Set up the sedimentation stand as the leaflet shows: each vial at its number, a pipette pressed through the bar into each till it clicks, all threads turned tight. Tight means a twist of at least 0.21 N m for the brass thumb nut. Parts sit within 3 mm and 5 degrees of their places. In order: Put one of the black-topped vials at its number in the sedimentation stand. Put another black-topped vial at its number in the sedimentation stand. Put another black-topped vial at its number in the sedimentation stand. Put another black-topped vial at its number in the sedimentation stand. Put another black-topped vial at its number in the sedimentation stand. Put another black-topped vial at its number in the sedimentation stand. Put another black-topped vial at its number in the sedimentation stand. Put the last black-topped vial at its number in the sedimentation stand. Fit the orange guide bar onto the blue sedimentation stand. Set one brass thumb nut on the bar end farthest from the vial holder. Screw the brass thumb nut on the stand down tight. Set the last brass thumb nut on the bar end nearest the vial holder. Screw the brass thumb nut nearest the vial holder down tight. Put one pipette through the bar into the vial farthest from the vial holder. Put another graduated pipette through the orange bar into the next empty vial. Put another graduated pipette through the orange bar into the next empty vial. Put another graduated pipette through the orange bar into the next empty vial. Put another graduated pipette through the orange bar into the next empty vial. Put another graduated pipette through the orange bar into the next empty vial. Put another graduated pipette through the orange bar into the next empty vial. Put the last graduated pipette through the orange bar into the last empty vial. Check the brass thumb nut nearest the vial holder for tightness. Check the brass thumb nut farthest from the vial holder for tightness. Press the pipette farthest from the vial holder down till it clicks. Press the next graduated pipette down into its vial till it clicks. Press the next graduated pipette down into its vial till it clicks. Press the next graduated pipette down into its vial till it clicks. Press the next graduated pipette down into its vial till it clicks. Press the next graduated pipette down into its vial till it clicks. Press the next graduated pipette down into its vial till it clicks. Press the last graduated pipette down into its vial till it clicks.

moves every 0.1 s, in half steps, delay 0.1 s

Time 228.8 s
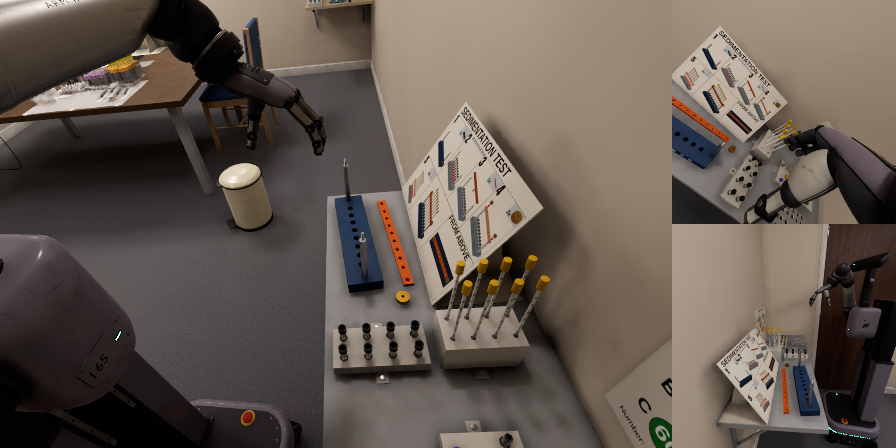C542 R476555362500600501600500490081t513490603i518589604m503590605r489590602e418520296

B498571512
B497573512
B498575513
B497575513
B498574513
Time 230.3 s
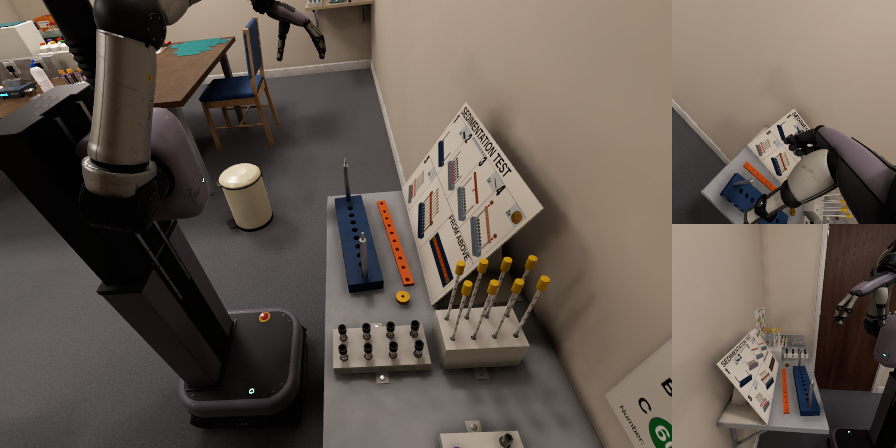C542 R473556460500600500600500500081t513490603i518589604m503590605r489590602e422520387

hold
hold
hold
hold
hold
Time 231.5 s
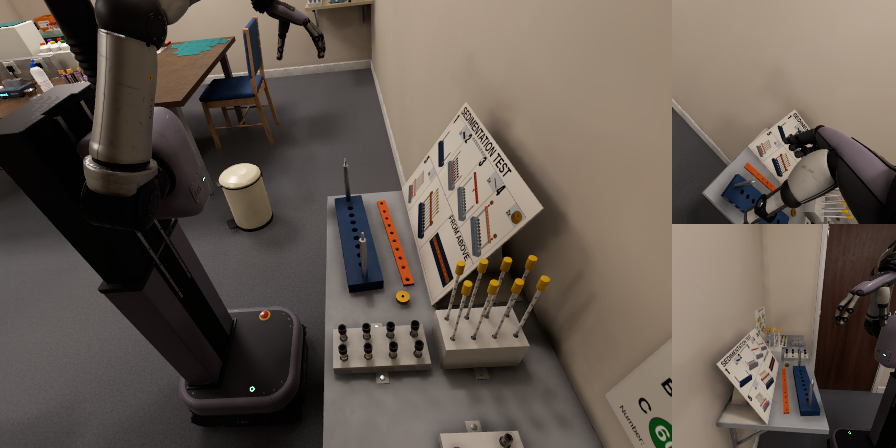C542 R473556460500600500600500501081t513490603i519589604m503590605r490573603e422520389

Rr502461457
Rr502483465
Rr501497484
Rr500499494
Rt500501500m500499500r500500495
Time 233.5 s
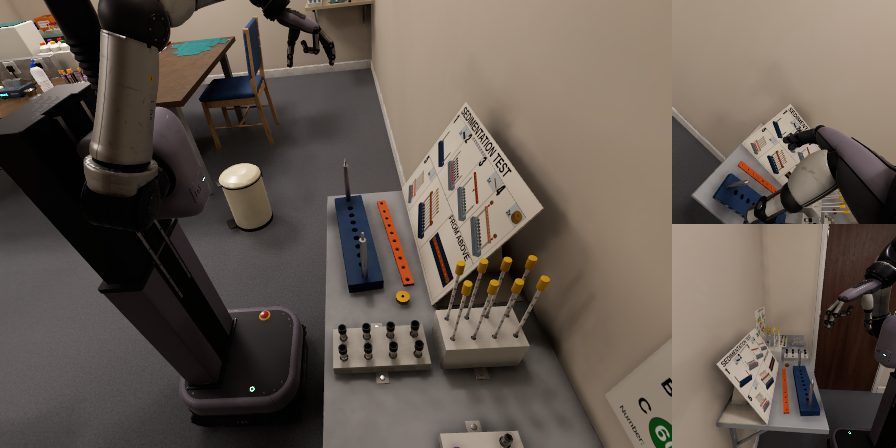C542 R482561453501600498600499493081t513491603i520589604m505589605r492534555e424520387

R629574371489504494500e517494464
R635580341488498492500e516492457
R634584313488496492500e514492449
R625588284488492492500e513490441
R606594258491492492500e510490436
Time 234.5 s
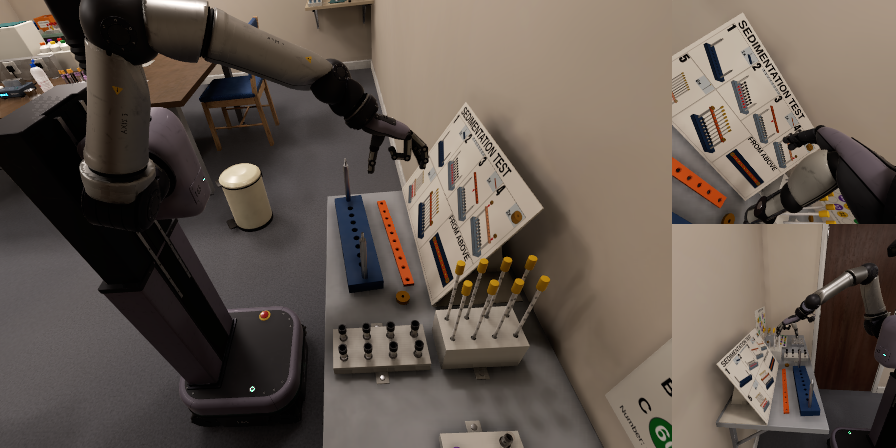C542 R521592382509599487599490497081t513491603i520589604m505589605r492534555e429518368

R456568268496496493500e505502451
R428568298501494502500e502504456
R405568331507494508500e502504459
R388568364513494515500e500504463
R383564395516496518500e500504466
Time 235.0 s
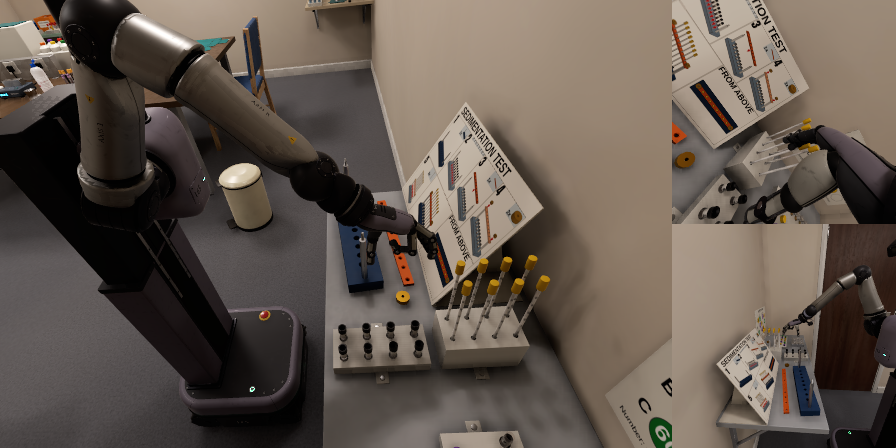C542 R514606338514598486599486499081t513491603i520589604m505589605r492534555e430518358

R387556421518496518500e498504470
R399546444517498517500e498502476
R416534464516498515500e500502482
R439522478510500512500
R462512490507500508500
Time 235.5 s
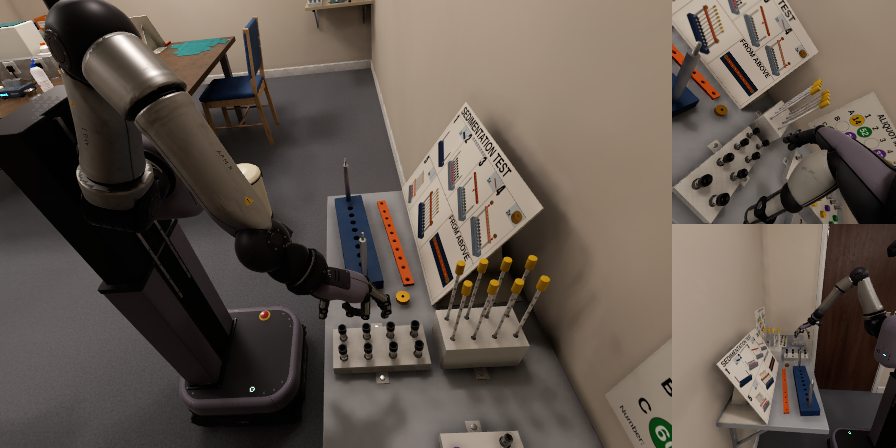C542 R493617322503600497600497501081t513491603i520589604m505589605r492534555e429519352

hold
hold
hold
hold
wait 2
R500498503
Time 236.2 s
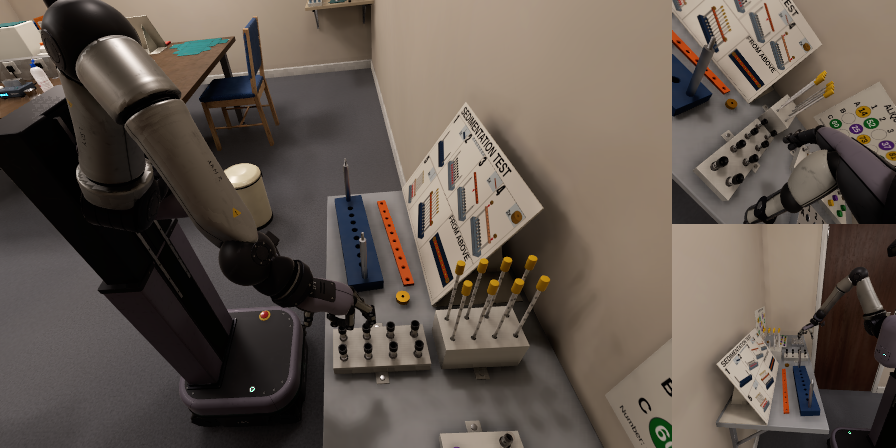C542 R489618321500600500600500501081t513491603i520589604m505589605r492534555e429519351

R500496503
hold
hold
R500498503
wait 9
Rt500506501i500495501m500497500
Rt500509501i500486501m500488500
Rm500488500
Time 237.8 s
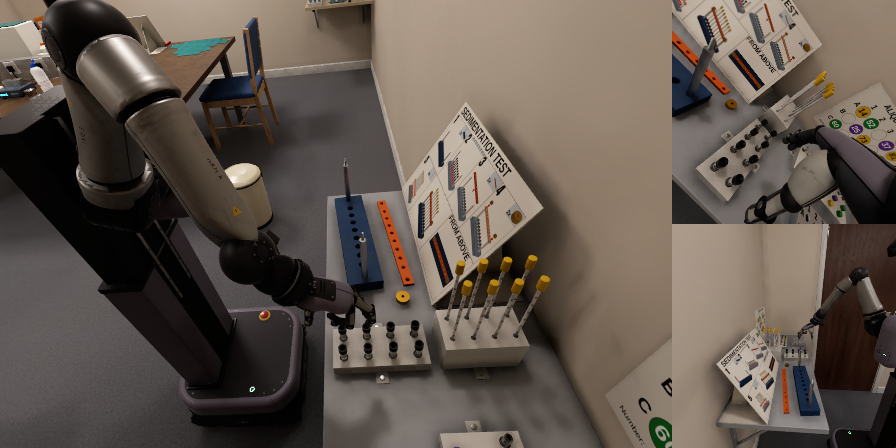C542 R489618321500600500600500501076t513495604i520583605m505585605r492534555e429519352

Rt500506500i500496500m500490500
Rt500506500i500498500m500495500
Rt500513501i500495500m500495500
Rt500503500i500498500m500499500
Ri500499500
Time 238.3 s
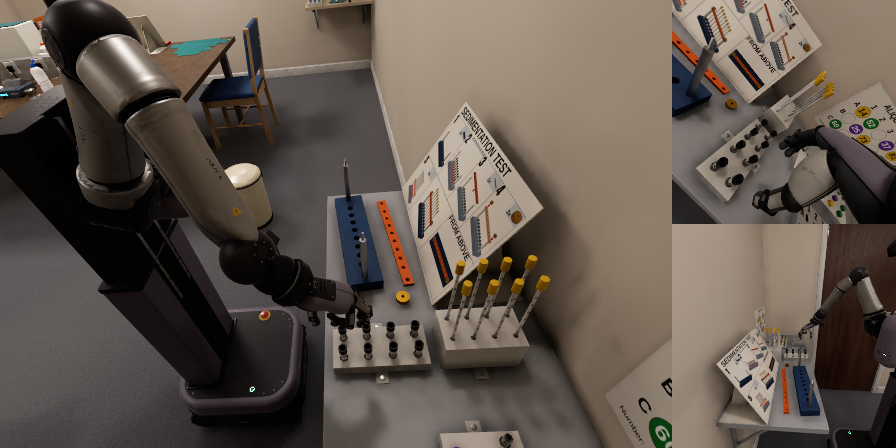C542 R489618321500600500600500501053t513507605i520573606m505574605r492534555e429519352

Rt500501500i500498500m500497500
Rt500511500i500489500m500488500
hold
Rt500510500i500490500m500493500
Rt501511498i500495499m500494498r500500499
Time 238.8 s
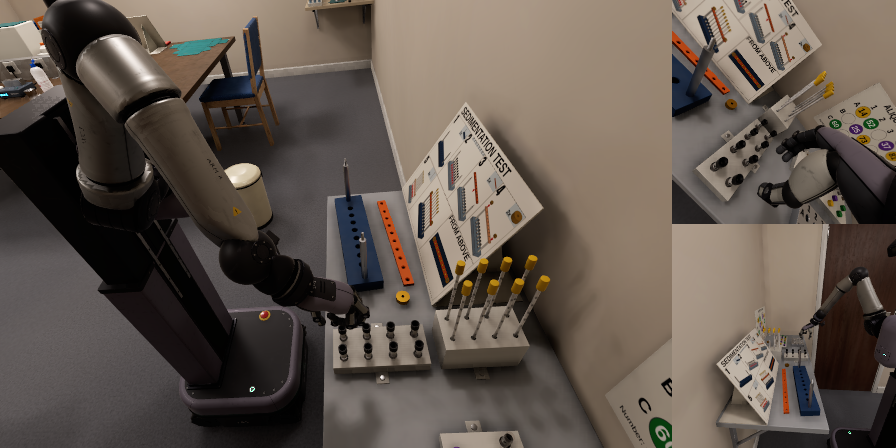C542 R489618321500600500600500501035t513516605i520564606m505563605r492534555e429519352

Rt500501500i500497500m500497500r499500500
Rt500509498i500493499m500494499r500500499
Rt502525491i499485496m500487496r500501498
R498500501t500505499i500497499m500498499r501500500
R498514501t501513496i499493498m500493498r500500499
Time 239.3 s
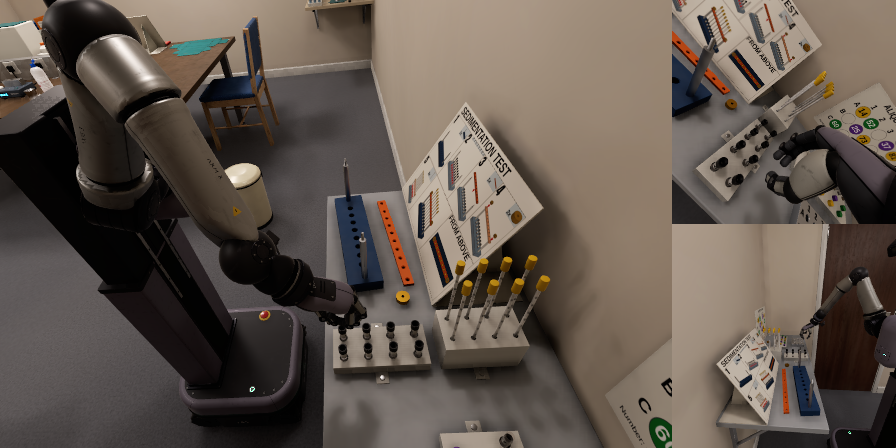C542 R489618321500600500600500501004t514535600i519551603m505552602r492534554e429519351

R498532501t499486505i501507503m500505503r500500502
R500556503i501505502
R500574503m500505502
R498574501
R500562503
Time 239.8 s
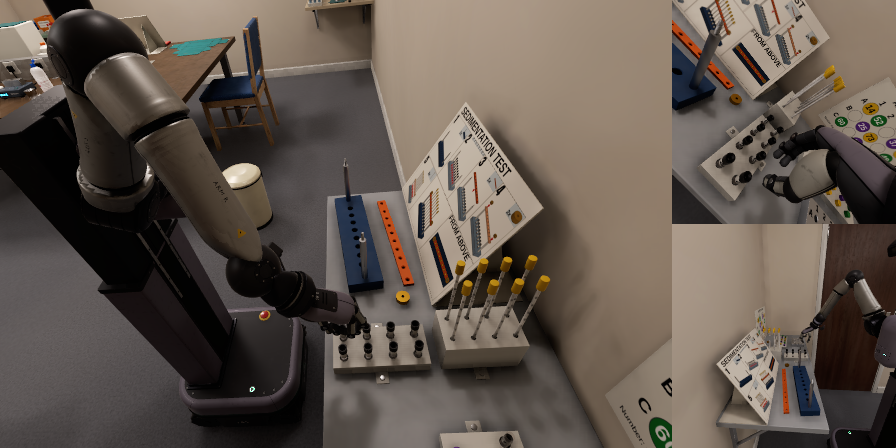C542 R489628321500600500600500501023t513522605i520558605m505557605r492534556e434523345

R498540501500500500500
hold
hold
hold
hold
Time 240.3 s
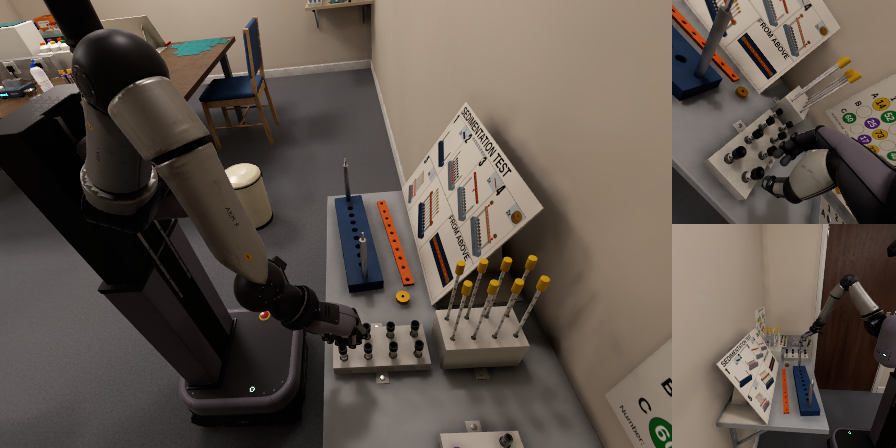C542 R489633321500600500600500501024t513521605i520558605m505558605r492534556e437526344

R500476503
R500450503
R500410503e437456522
R498378501e436450560
R497358500e456458612
R498352501e481474643
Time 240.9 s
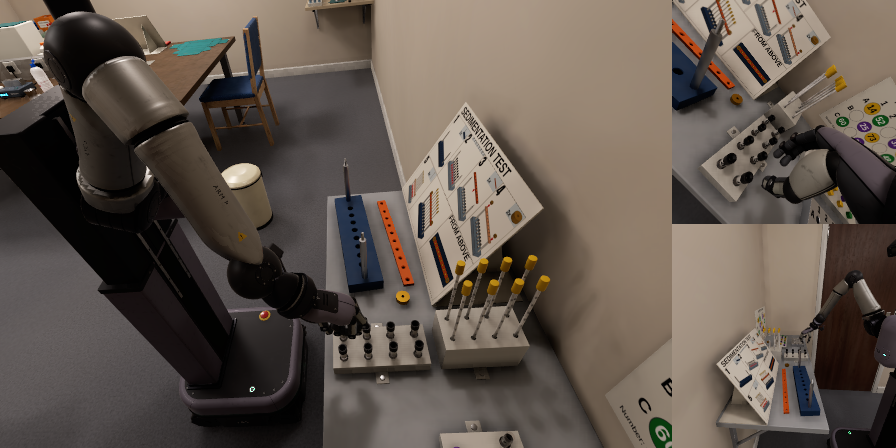C542 R489620321500600500600500501024t513521605i520558605m505558605r492534556e428519351

R497370503e492488628
R498394507
R498430504
hold
hold
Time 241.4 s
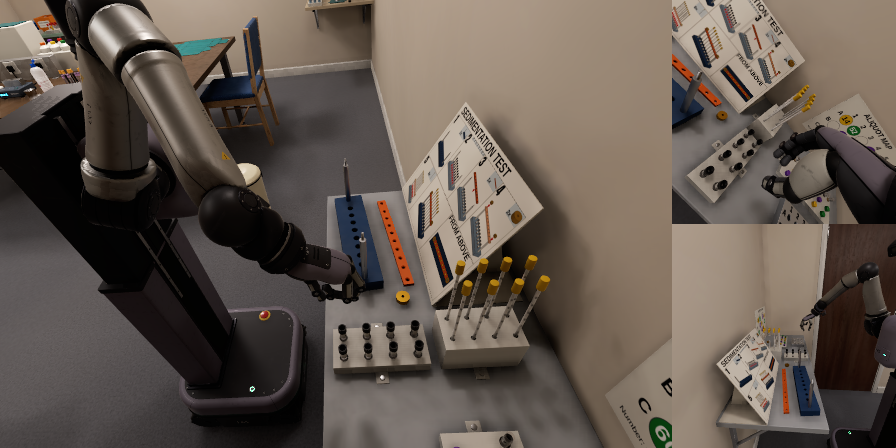C542 R489599321500600500600500501024t513521605i520558605m505558605r492534556e427517369

hold
hold
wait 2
R501504502500498500500
R503514500
R506528500500496500500e504500470
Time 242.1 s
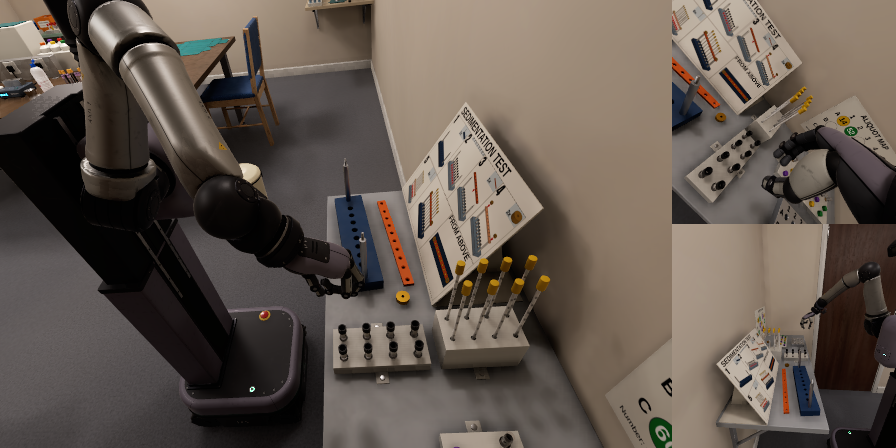C542 R489598321500600500600500501024t513521605i520558605m505558605r492534556e427517369

R508542503500494503500e505500456
R511554506500492503500e503500439
R513566510500490503500e505504427
R517576514498488501500e506510415
R518582521498486501500e506516403
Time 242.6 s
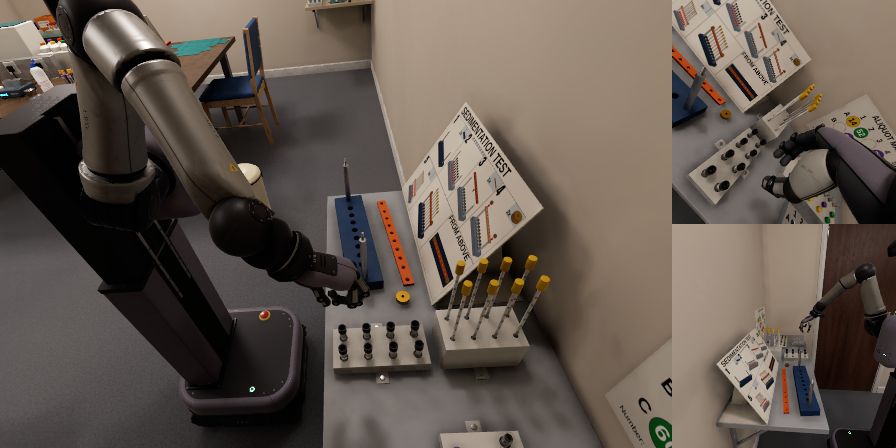C542 R491607322498600500600501506024t513521605i520558605m505558605r492534556e428518358

R519586528498486501500e505522393
R520586538500484500500e502532382
R522582547499484498500e498542375
R523574554499482496500e491554370
R524562559499484496500e487566369
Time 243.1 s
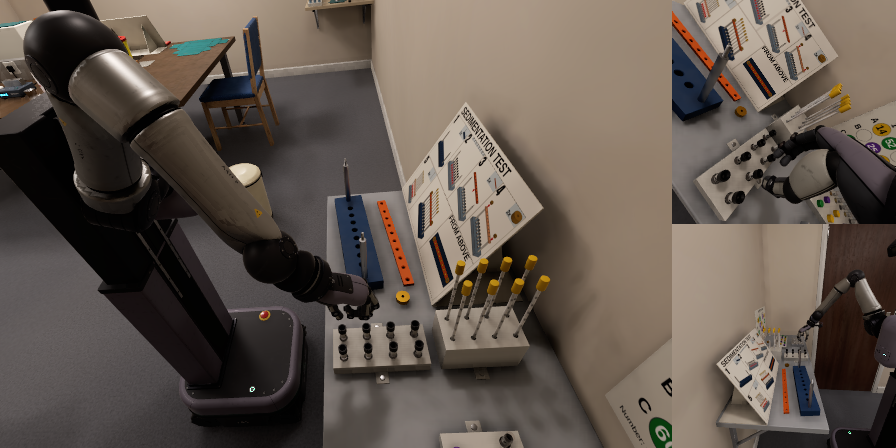C542 R495624327498600499599502516024t513521605i520558605m505558605r492534556e429524336

R524548561499484496500e481578368
R524532559500486494500e476590371
R522514553499486493500e467600376
R521500543499488493500e460610384
R516486531499492493500e454616394
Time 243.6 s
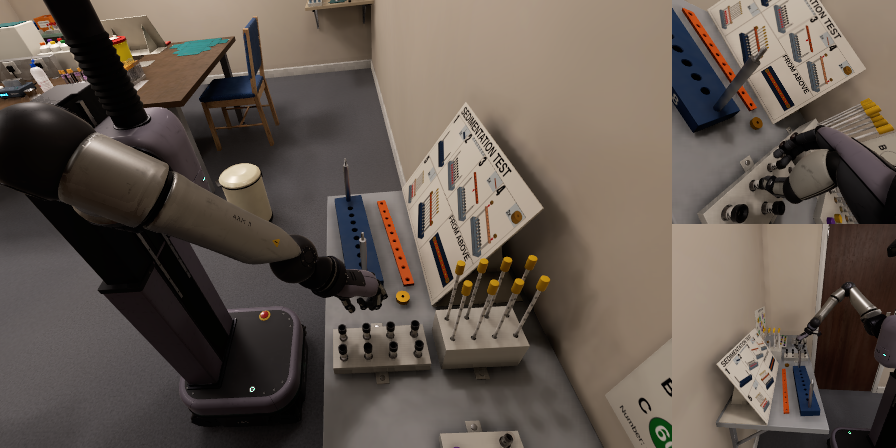C542 R499632338502600499597499526024t513521605i520558605m505558605r492534556e424540312

R512476516498494494500e452624407
R506466500e446628419
R497462484e441628432
R490462469e440626446
R480464459e442622460
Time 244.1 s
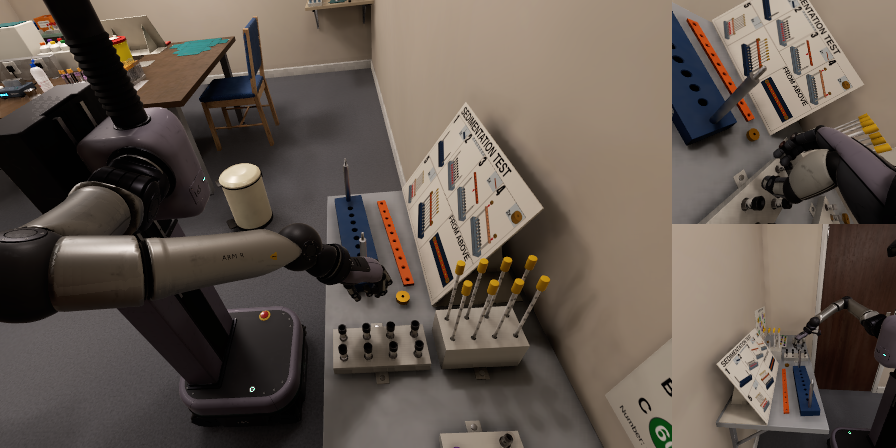C542 R501627340505600498596496529024t513521605i520558605m505558605r492534556e414563297

R474468451501502502500e440620470
R467472447501502504500e443614480
R463478445e446606489
R461484446502502506500
R461490449502502506500
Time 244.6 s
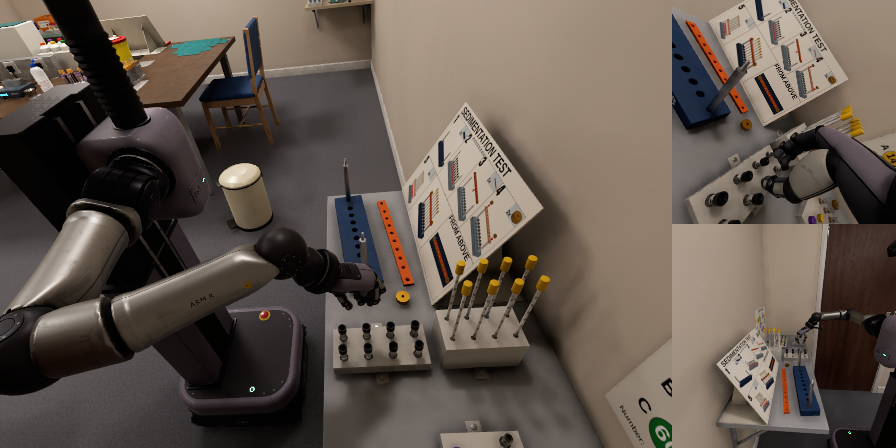C542 R496621330504600499596497528024t513521605i520558605m505558605r492534556e404584293

R464492455
R467494462501502504500
R474496473
R482498482
R489500491500500503500
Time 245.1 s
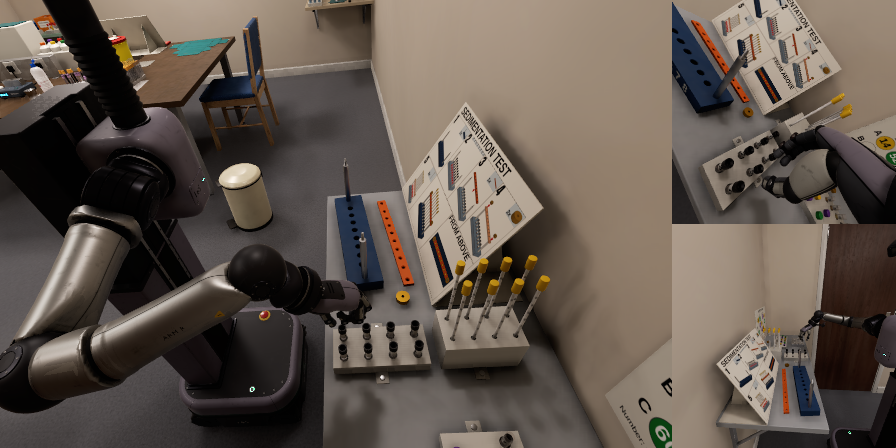C542 R490620322501600500596499527024t513521605i520558605m505558605r492534556e399594294

R495500497
hold
hold
R500518503500508500500t500501500i500498500m500499500e492498499
R500538503500516500500e486496499
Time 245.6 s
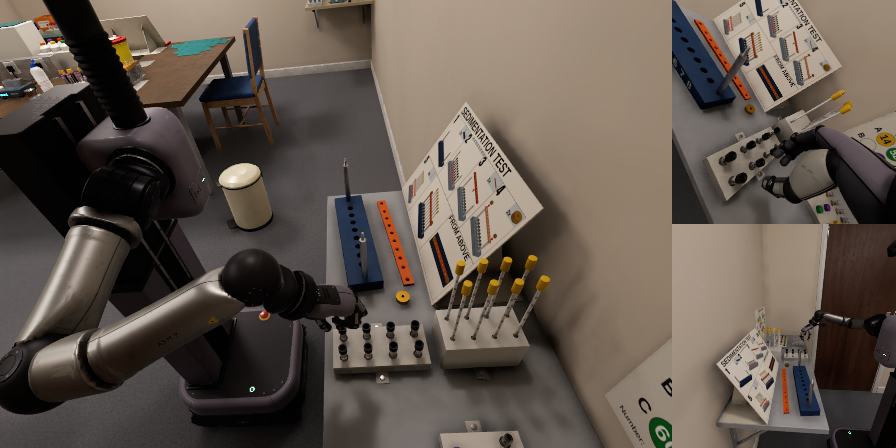C542 R489621321500600500596500527023t513521605i520557605m505557605r492534556e398595294

R498564504500528500500
R497578503500536500500
R497584503500538500500
R497582503500534500500
R497572503
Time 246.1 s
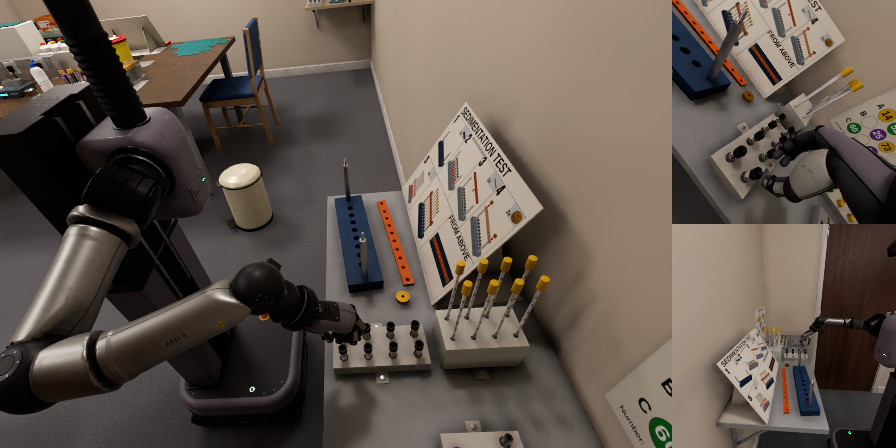C542 R488634321500600500600500506021t513522605i520556605m505557605r492534556e395596294

R500560503
R500538503
R500522503499502498500
hold
hold
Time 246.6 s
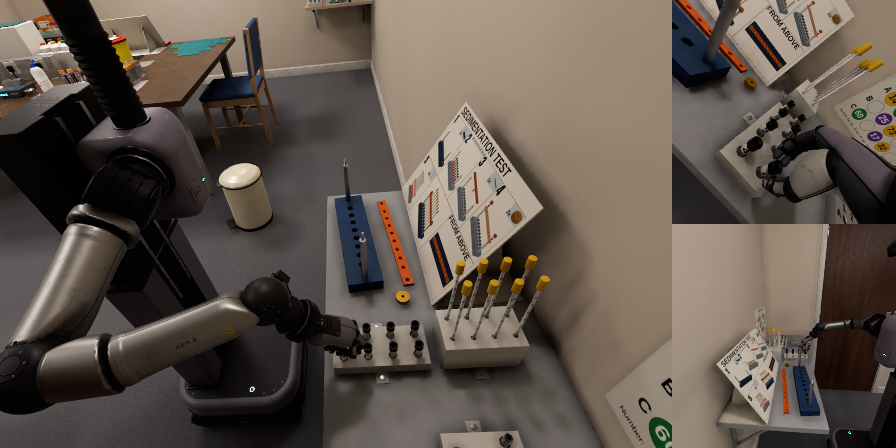C542 R488642321500600500600500501021t513522605i520556605m505557605r492534556e395596294

R500500503500500500500
hold
R501498502
hold
Rt500505500i500495500m500496500
Rt500506500m500495500
Rt500506500i500494500
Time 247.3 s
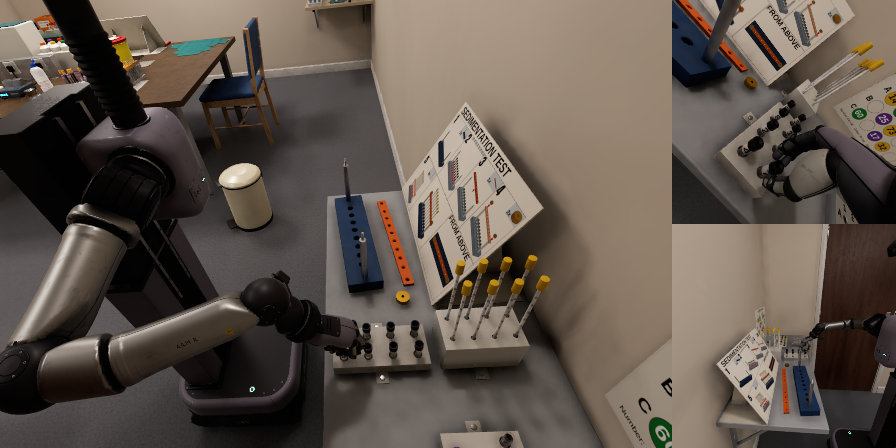C542 R488642321500600500600500501015t513525605i520553606m505554605r492534556e395595294

Rt500506500i500494500m500495500
Ri500494500m500495500
Rt500502499i499498499m500499500
Rt500508497i499497498m500499498r500500499
R498500501t501513496i498496498m500497498r500500497
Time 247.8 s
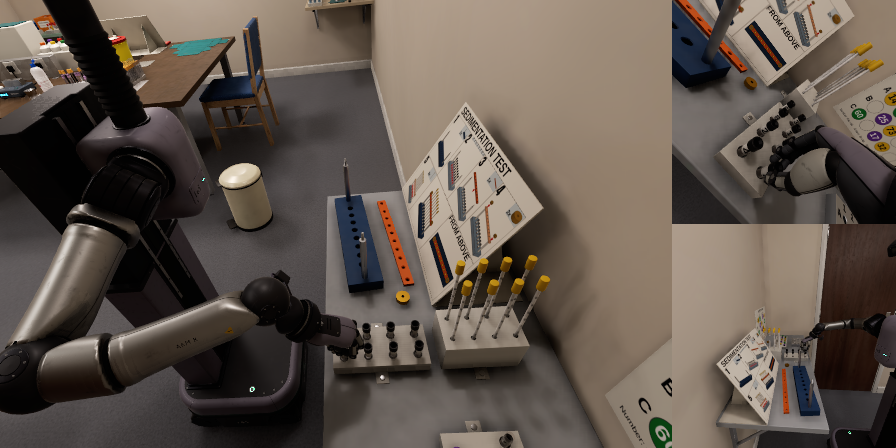C542 R488642321500600500600500501010t513527605i520549606m505551606r492534556e395595294

R498496501t502516495i499494498m500494498
R498480501t502514496i499493498m500494498
R500458503m499493497r500500498
R498434510t502512496r500500498
R497416521r500500498
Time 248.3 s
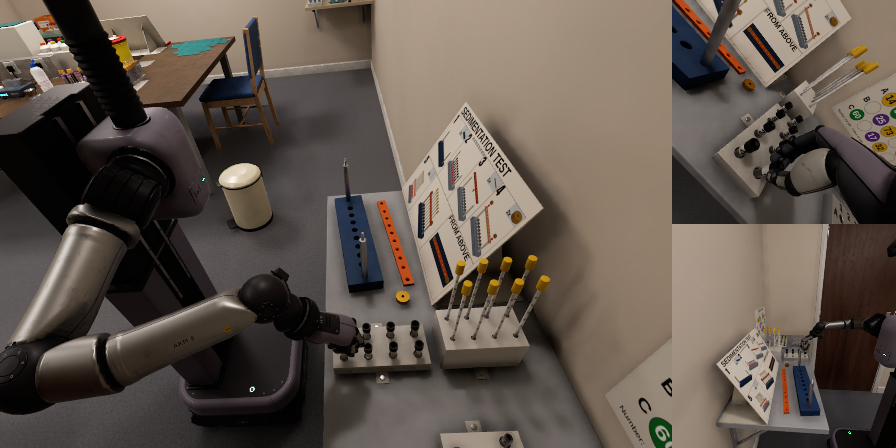C542 R488639321500600500600500501008t512530605i521549606m505551605r492534552e395596294

R492402546t502508497i498495498m500496498r500500498
R490394574r500500498
R489400604r500500498
R489414625r500501498
R492434641t502511497i499494498
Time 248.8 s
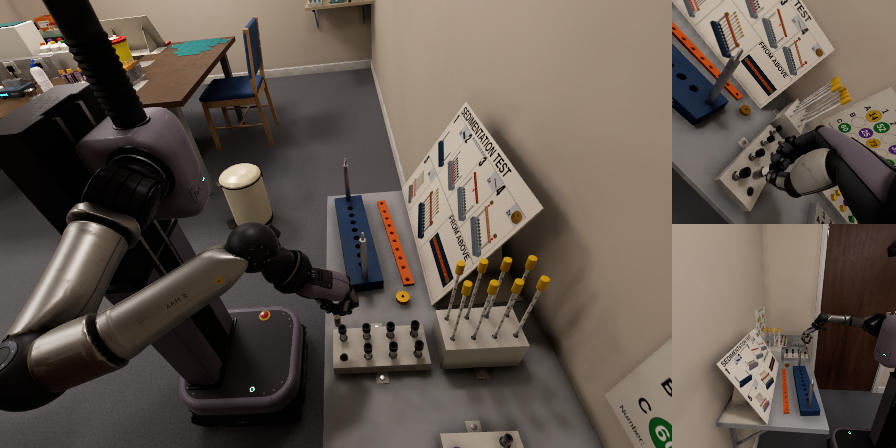C542 R487621332500600500600500501008t513529604i520549605m505551605r492534549e399590293

R495450650t502512496m500495498r500501498
R497466656t502513496i499493498
R501480657r500501499
R511498657
R524516654i498492497
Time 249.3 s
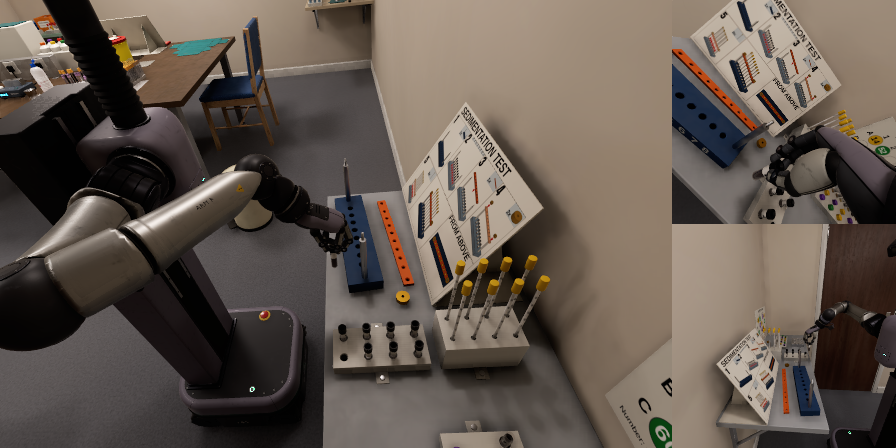C542 R487613363500600499600500501007t513530604i521549606m505551605r492536547e421558300

R544546637
R560572612
R564594580
R559602550
R541590526
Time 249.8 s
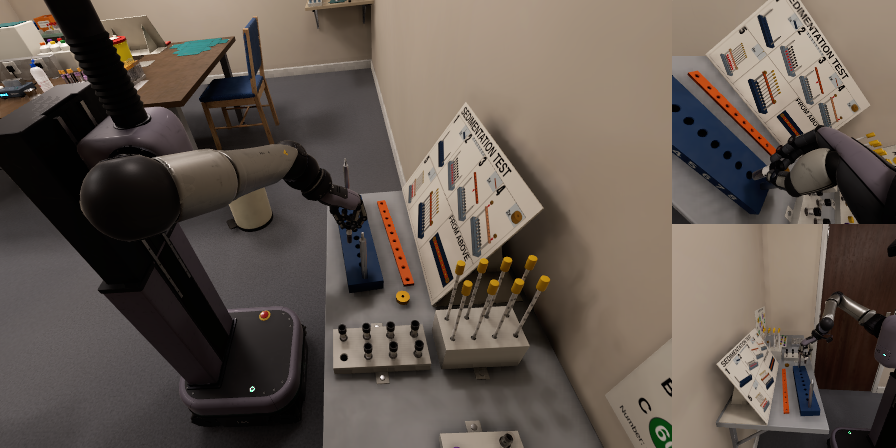C542 R496625383499600500600501501007t512530604i520549605m505551605r492536547e444549320

R523572512
R508546503
R501524502
hold
hold
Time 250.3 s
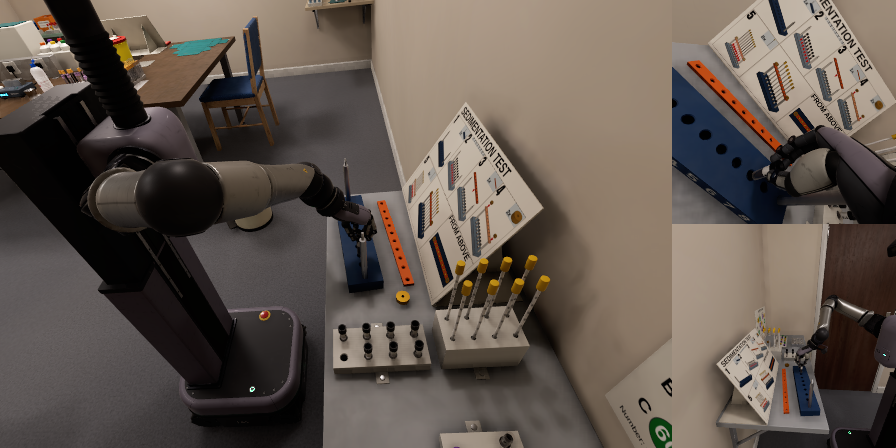C542 R499635384500600500600500501007t512530604i520549605m505551605r492536547e450554323

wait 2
R501502504
R501506507
R501512507
R500514506
R500514503
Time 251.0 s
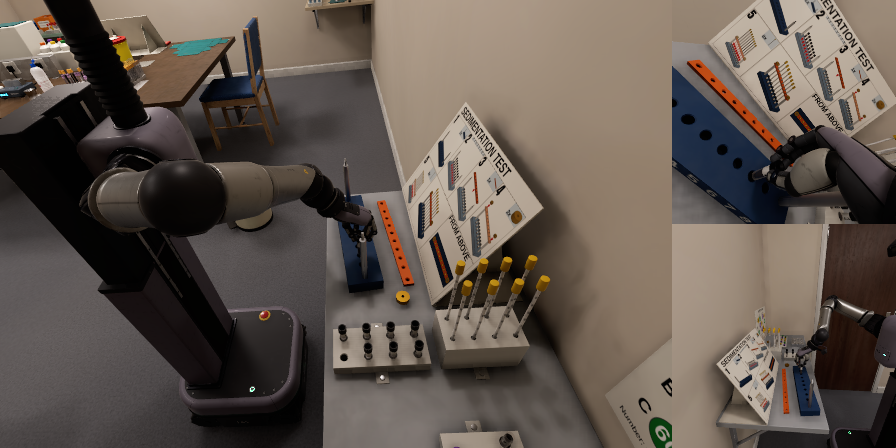C542 R500636385500600500600500501007t512530604i520549605m505551605r492536547e451554324

R500514503
R498514501
R497516503
R496516501t503510497i498493498
R496516501t503508498i498494498m501496499
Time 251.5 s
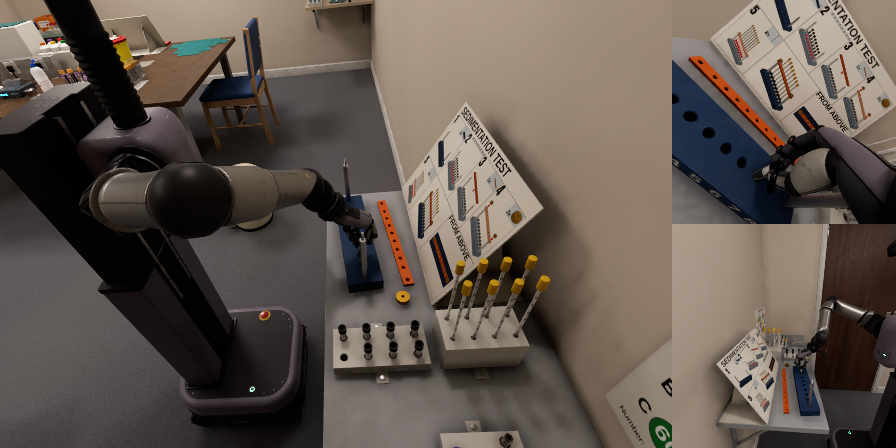C542 R500639385500600500600500501007t512530604i520549605m505551605r492536547e451556325

R496514501
R497514503t502509497m500497499
R497514503i499494498
R498512501e504514499
hold
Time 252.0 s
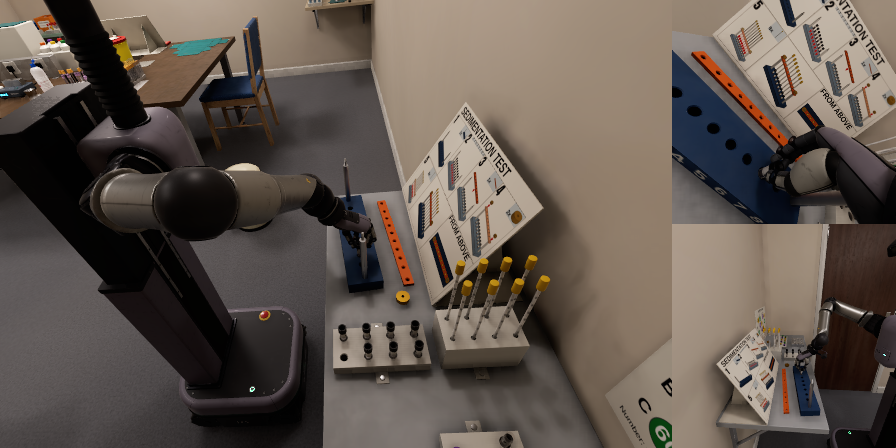C542 R499642385500600500600500501008t513529605i520549606m505550605r492536547e453557325

R498498501t501510497
Rt501511496i498493497m500496498
hold
hold
hold
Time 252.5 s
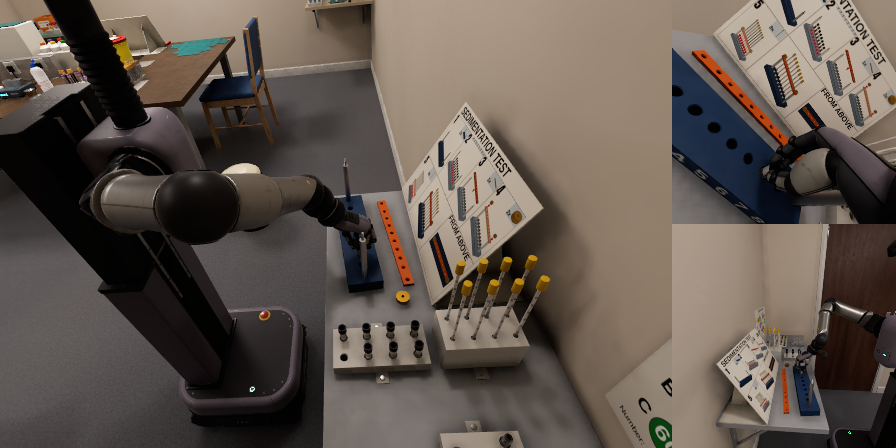C542 R499642385500600500600500501008t512529604i520549605m505550604r492536547e452558325

hold
Rt502510497i499494498m500497499
Rt501505499i500497499m500498499
Rt500499500i500501500m500501500
Rt500498500i500502500m500502500
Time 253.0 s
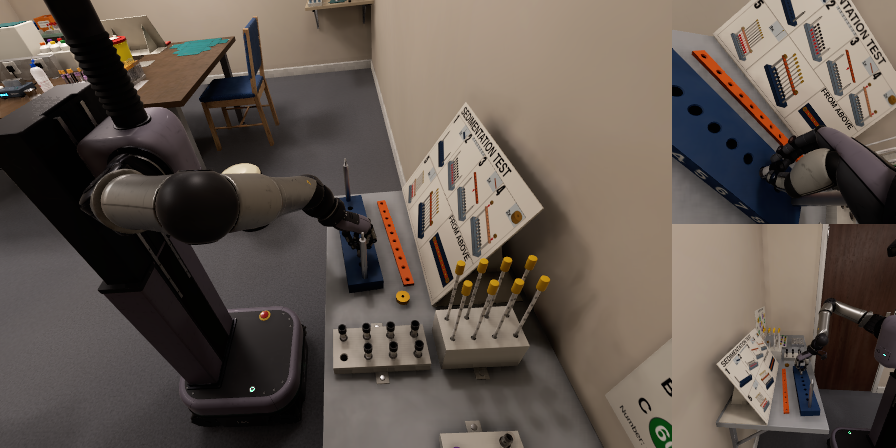C542 R499642385500600500600500501008t512529605i520549605m505551604r492536547e452558325

Rt500497500i499503500m500503500
Rt500496500i500504500m500504500
Ri500504500m500504500
Rt500497500i500504500m500502500r500499503
Rr500499504
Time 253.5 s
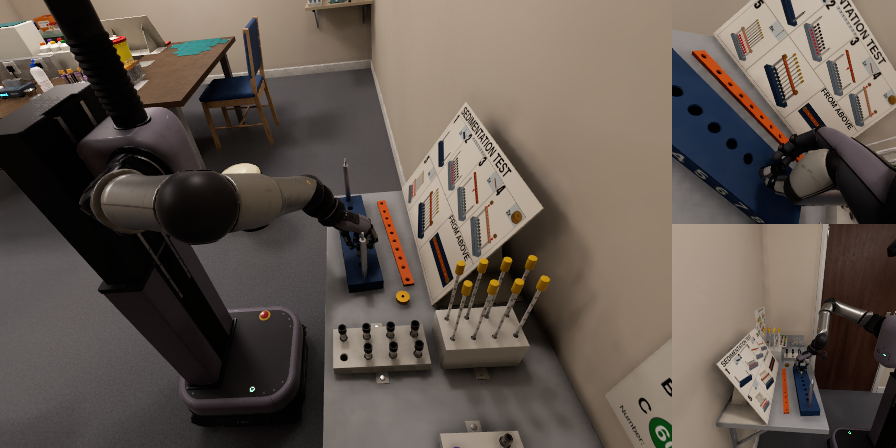C542 R499642385500600500600500501018t512524605i520554605m505556604r492536547e452558325

Rt501499500r500499504
Rm501500501r500499505
R498486501r500499504
R496468501r500499504
R478448493
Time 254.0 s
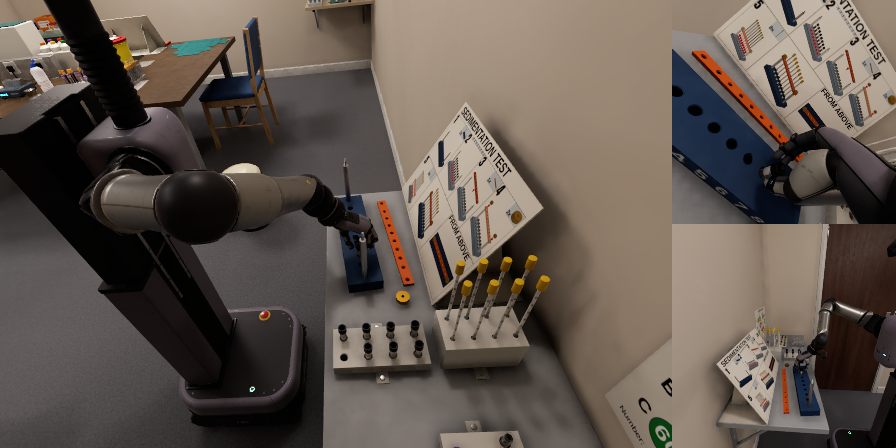C542 R499641385500600500600500501020t513523605i520556605m506556605r492534554e452557324

R452436484
R423432463
R406438443
R410454417
R427476394
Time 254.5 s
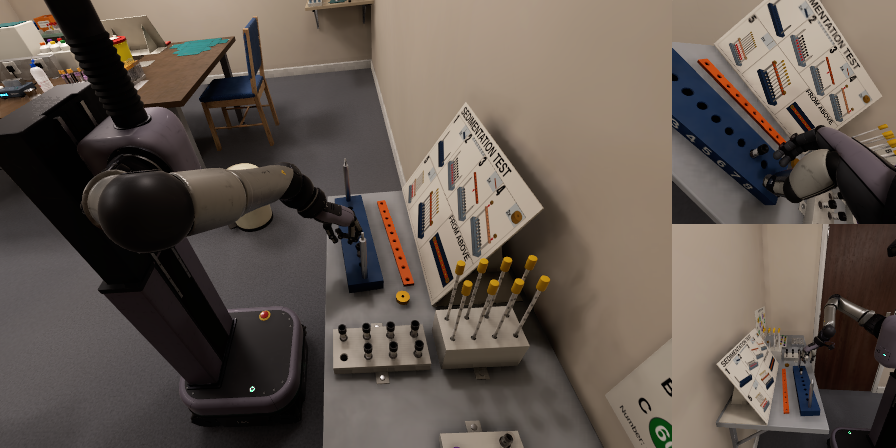C542 R487629377500600500600500501020t513523605i520556605m506556605r492534555e439552313

R454492376
R480502367
R503506363
R517508364
R527520369e392662469
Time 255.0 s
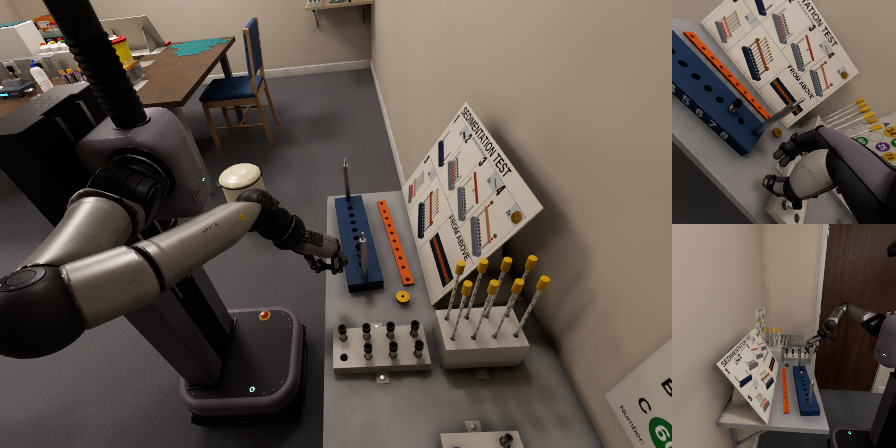C542 R483629352500600500600500500020t513523605i520556605m506556605r492534555e411572294

R531534373e418636491
R526552393e443592501
R522562418
R512562450
R508556475
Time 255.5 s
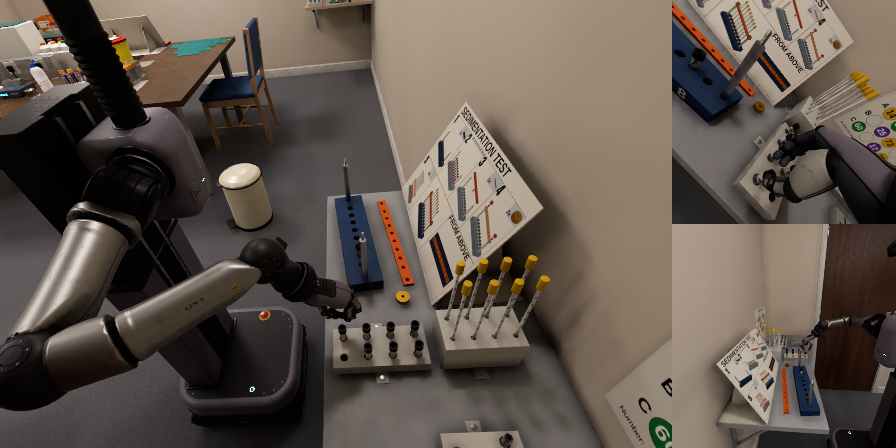C542 R488637333500600501600500501020t513523605i520556605m506556605r492534555e400590293

R503540492
R502524499
hold
hold
hold
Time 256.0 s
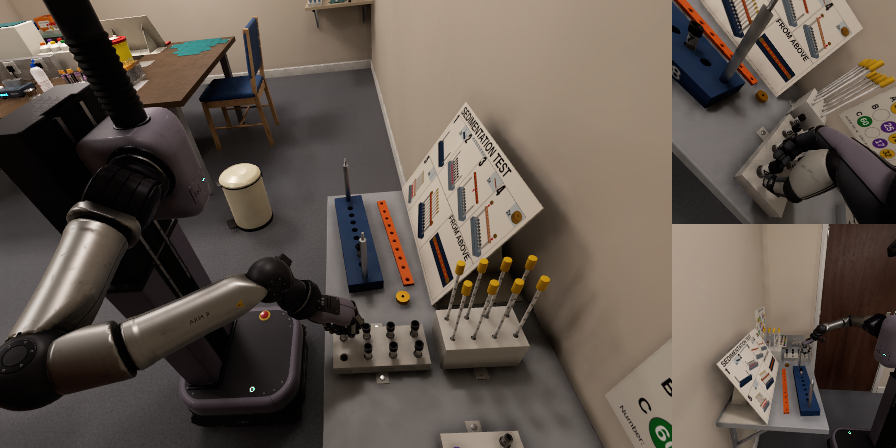C542 R488643331500600500600500501020t513523605i520556605m506556605r492534555e400590293

hold
Rt500505500i500495500m500494500
hold
Rt500505500i500495500m500494500
Rt500505500i500495500m500494500
Rt500500499m500498500
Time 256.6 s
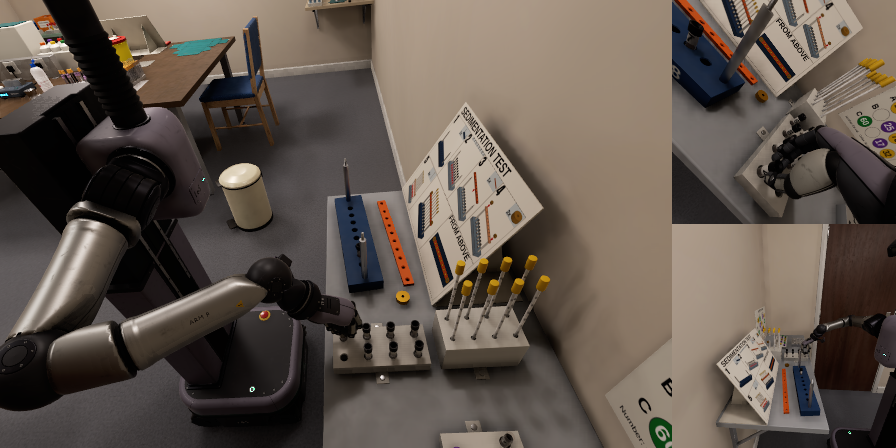C542 R488643331500600500600500501011t513527605i520551606m506550606r492534555e400590293

Rt500505498i500498499m499498498
Rt501511496i499497498m499496497r500500498
Rt501515495i499496498m499495497
R500494503t501513496i499495498r500500497
R500478503i499493498
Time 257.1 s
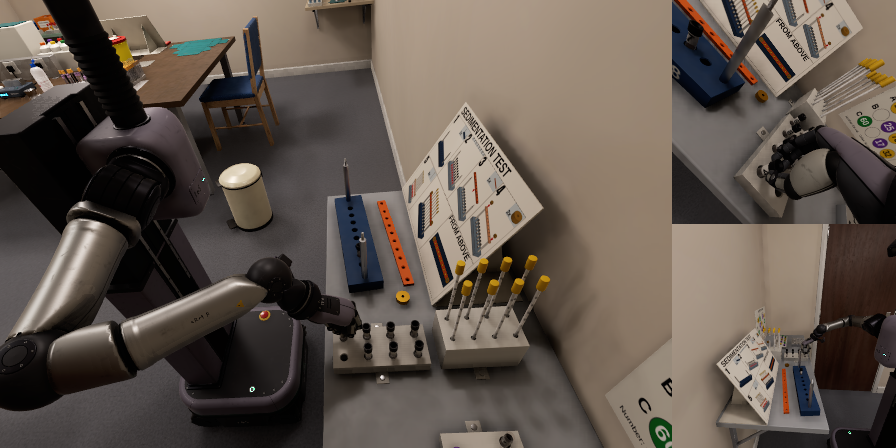C542 R488643331500600500600500501008t513529604i520551605m505549605r492534553e400590293

R500456503t501510497r500500498
R498436507r500500498
R497422518t501510497i499492497r500500498
R495410546
R493406575r500500498
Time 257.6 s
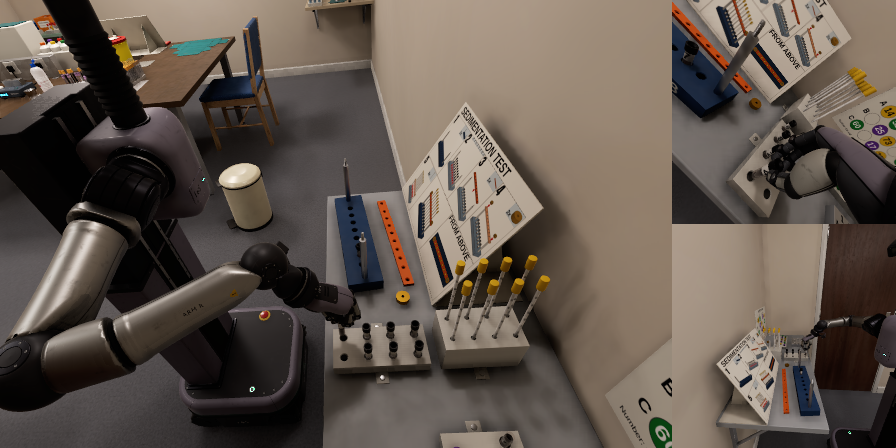C542 R488632333500600500600500501007t512529604i521551605m505548604r492534550e400589293

R491412603
R491424621
R491440634r500501498
R494454640
R496468646500500500500
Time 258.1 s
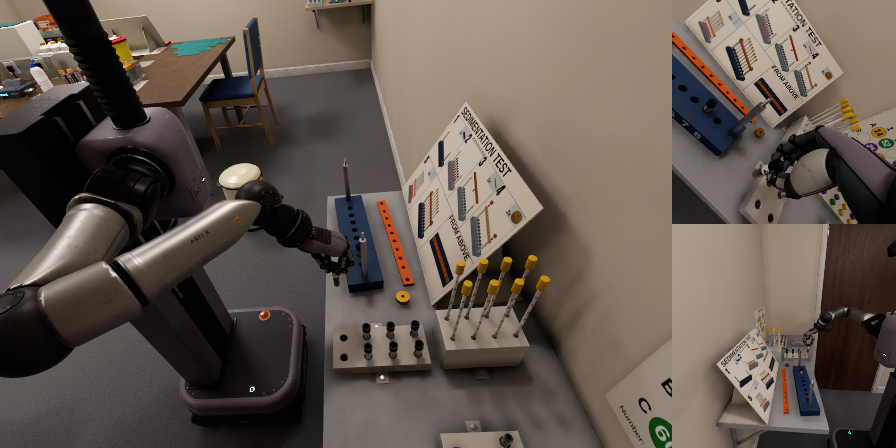C542 R487618352500600500600500501007t512529604i521551605m505547604r492534548e411571294

R502480649
R510492650r500501499
R519506650e620420624
R529522647e619450629
R533538643
